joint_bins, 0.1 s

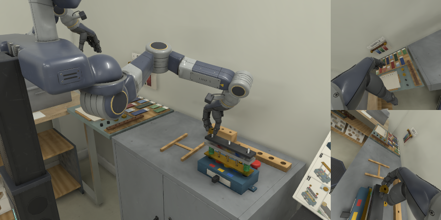R joints -16 99 103 83 -77 -108 -139, 481 -267 1073, 0 1 -100, 24 97 0, 20, tips 15 27 124, 24 61 126, 5 64 125, -10 43 56, -22 42 51. L joints 87 99 -31 118 99 -113 48, 322 331 1302, 0 -1 -100, -97 -26 0, 96, tips 15 12 123, 21 -106 124, 4 -106 125, -13 -107 122, -28 -104 102. Torso joints 668. Base. Camera -254 -840 1555, 60 69 -40, 74 -67 -2

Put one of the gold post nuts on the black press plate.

129 129 132 128 126 131 127 14 128 128 128 128 128 128 128 128 128 128 128 128 128 128 128 128 127 128 129 128 128 128 255 128 128 128 128 128 128 128 128 128 128 128 128 128 128 128 129 128 128 128
